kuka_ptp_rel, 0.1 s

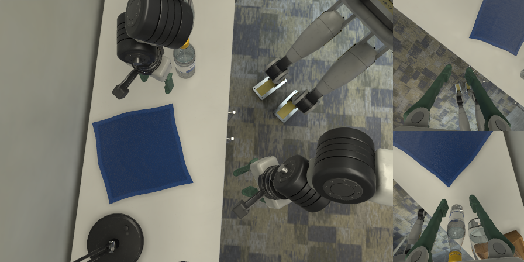R joints 156 18 -127 75 -74 37 119, 667 -257 146, -1 0 -100, 38 -93 0, 58. L joints 154 14 -114 85 -67 24 147, 667 100 159, 19 -11 -98, -29 -96 5, 36. Torso joints 372. Camera 741 -12 859, -9 -10 -99, -76 65 1

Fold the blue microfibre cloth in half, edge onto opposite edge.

R: PTP_REL {A1 -0.36, A2 -0.74, A3 -0.84, A4 -0.48, A5 1.18, A6 0.28, A7 -4.05}
R: GRIP(36.1)
L: PTP_REL {A1 -0.99, A2 -0.51, A3 -0.46, A4 -0.42, A5 2.02, A6 -1.88, A7 -0.64}
